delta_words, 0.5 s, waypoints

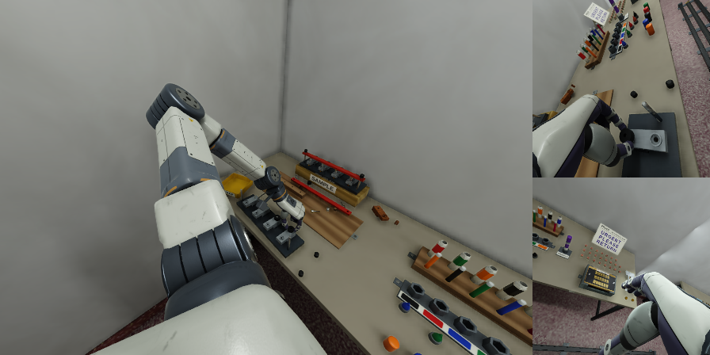R 462 176 -430, 0 100 0, 92 0 40, 96, tips 15 -12 123, 21 106 124, 4 106 125, -13 107 122, -28 104 102. L 96 551 434, 0 100 0, -94 0 35, 9, tips 16 -29 124, 17 -62 126, 6 -45 63, -10 -43 56, -22 -41 51. Base. Head 67 36. Camera 610, 0 59 81, 100 0 0

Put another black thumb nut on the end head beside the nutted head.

R right 0 L down 5 tipaway 0 open 4t500504500i500497500m500500500r500500500l500500500 B500500500 E500500
